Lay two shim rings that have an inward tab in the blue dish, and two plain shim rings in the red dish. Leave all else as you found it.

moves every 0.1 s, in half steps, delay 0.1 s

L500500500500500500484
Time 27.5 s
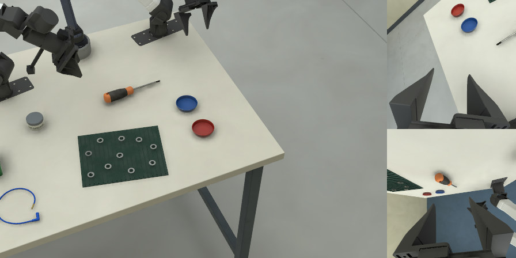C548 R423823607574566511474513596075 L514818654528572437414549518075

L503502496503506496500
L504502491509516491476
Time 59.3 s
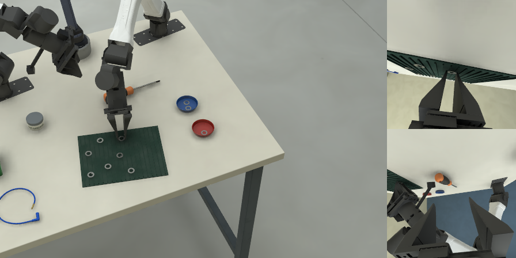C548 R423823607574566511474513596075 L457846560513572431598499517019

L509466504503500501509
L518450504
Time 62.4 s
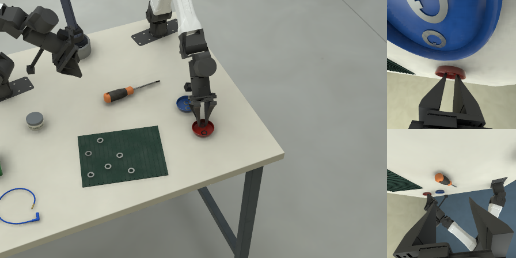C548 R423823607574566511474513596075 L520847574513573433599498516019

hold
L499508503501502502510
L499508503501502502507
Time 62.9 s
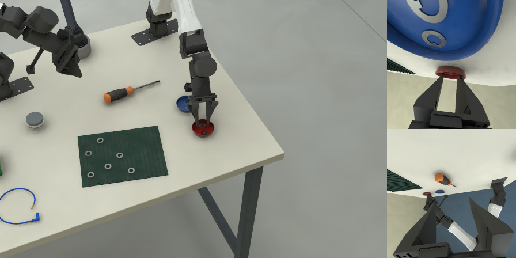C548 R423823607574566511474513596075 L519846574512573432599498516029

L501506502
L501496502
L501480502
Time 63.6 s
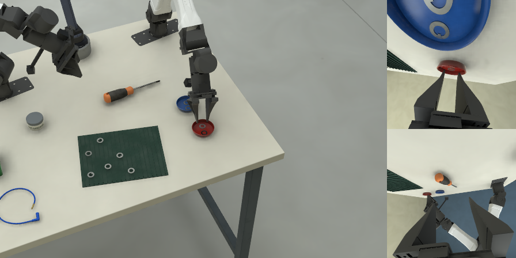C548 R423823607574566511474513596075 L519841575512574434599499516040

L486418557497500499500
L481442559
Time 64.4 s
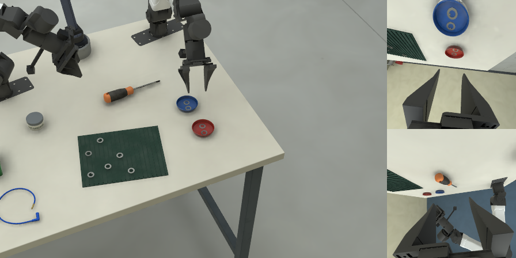C548 R423823607574566511474513596075 L515823588512573433599498516050

hold
hold
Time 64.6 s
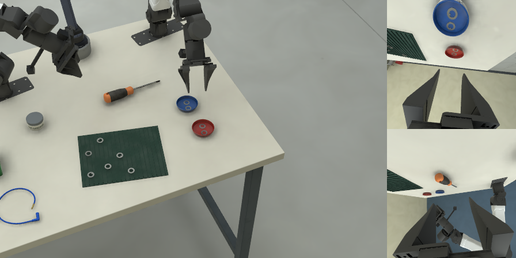C548 R423823607574566511474513596075 L515823588512573433599498516050

hold
hold
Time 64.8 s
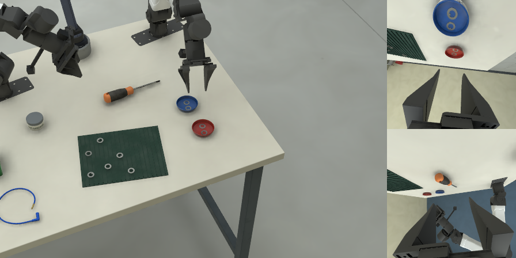C548 R423823607574566511474513596075 L515823588512573433599498516050

hold
hold
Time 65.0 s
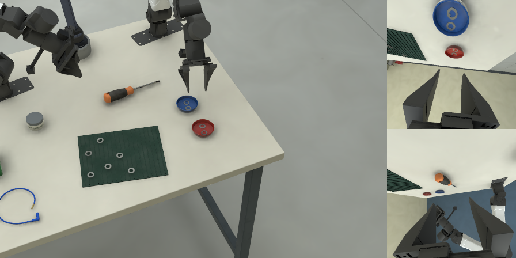C548 R423823607574566511474513596075 L515823588512573433599498516050

hold
hold
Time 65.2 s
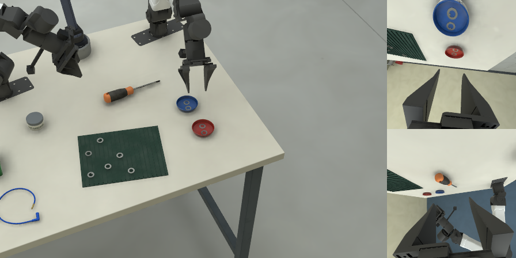C548 R423823607574566511474513596075 L515823588512573433599498516050

done
